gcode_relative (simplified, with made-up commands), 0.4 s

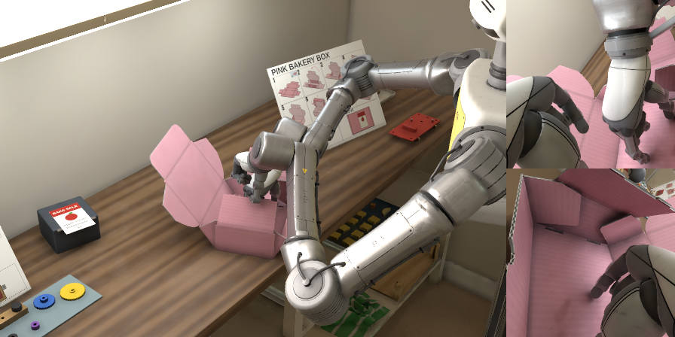R 573 -36 18, 0 0 -100, 50 87 0, 47, tips 12 8 134, 16 95 135, 7 47 79, -11 44 70. L 591 41 142, 15 -6 -99, -58 80 -13, 31, tips 14 -17 123, 16 -83 124, 7 -47 80, -10 -44 71. Base. Camera 222 1409 1063, 22 -83 -52, -96 -26 2

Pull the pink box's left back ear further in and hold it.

T1 G91 G1 X0.0 Y0.0 Z0.0 A0.0 B0.0 C0.0 S51.4
T2 G91 G1 X34.8 Y29.7 Z23.8 A-0.8 B10.7 C-13.4 S30.7
